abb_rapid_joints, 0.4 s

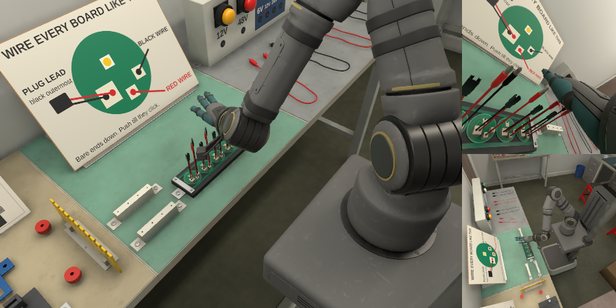R joints 40 37 53 141 49 -66 -36, 454 -4 75, 30 -17 -94, 83 -45 34, 25, tips 46 87 63, 23 121 81, 4 129 86. Torso joints 534. Base. Camera 18 404 635, 47 -49 -73, -75 -66 -4
MoveAbsJ [40.0,37.3,53.4,140.9,49.1,-66.2,-35.5], vmax, fine, tool0;
g_MoveTo 24.7;
Set_thumb [46.3,87.4,62.7];
Set_index [22.6,120.6,81.3];
Set_middle [3.7,128.8,85.8];
Set_torso [533.9];
Set_base [0.0,0.0,0.0];

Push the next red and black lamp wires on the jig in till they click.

MoveAbsJ [37.8,41.8,49.9,139.8,45.4,-68.9,-33.9], vmax, fine, tool0;
g_MoveTo 24.6;
Set_thumb [46.1,87.4,62.8];
Set_index [22.6,121.2,81.2];
Set_middle [4.0,128.9,85.8];
